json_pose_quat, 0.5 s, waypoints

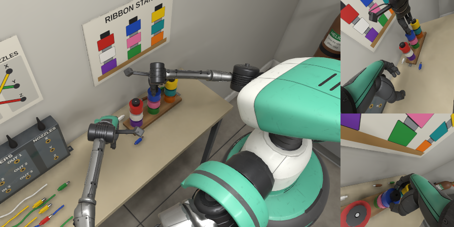R 541 -95 163, 0 0 -100, 65 -76 1, 41, tips 15 19 125, 24 75 125, 6 75 125, -10 40 66, -21 39 60. L 452 184 188, 1 0 -100, -76 65 -1, 47, tips 15 -16 124, 24 -77 125, 6 -78 126, -10 -41 66, -21 -39 59. Base. Camera -38 484 1081, 39 -46 -80, -71 -70 7
{"right": {"position": [0.541, -0.095, 0.163], "rotation": [0.003, 0.937, 0.349, 0.001], "gripper": 0.041, "thumb": [0.015, 0.019, 0.125], "index": [0.024, 0.075, 0.125], "middle": [0.006, 0.075, 0.125], "ring": [-0.010, 0.040, 0.066], "little": [-0.021, 0.039, 0.060]}, "left": {"position": [0.452, 0.184, 0.188], "rotation": [0.003, -0.421, 0.907, -0.004], "gripper": 0.047, "thumb": [0.015, -0.016, 0.124], "index": [0.024, -0.077, 0.125], "middle": [0.006, -0.078, 0.126], "ring": [-0.010, -0.041, 0.066], "little": [-0.021, -0.039, 0.059]}, "base": [0.000, 0.000, 0.000]}

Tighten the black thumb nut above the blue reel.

{"right": {"position": [0.542, -0.094, 0.162], "rotation": [-0.002, 0.716, 0.698, -0.001], "thumb": [0.015, 0.018, 0.125], "ring": [-0.010, 0.041, 0.066]}, "left": {"gripper": 0.046, "thumb": [0.016, -0.016, 0.124], "middle": [0.006, -0.077, 0.125]}}
